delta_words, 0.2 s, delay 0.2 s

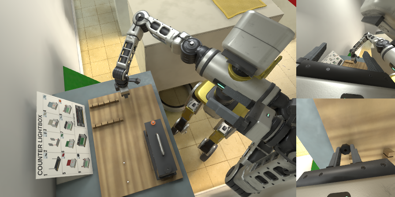R -162 950 526, 0 100 0, 27 0 -96, 28. L 175 414 217, -72 6 69, 61 53 59, 110. Base. Camera 1845, -2 89 46, 100 3 0

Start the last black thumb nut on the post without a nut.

R right 28 up 55 near 40 ccw 15 close 10 L right 0 B500500500
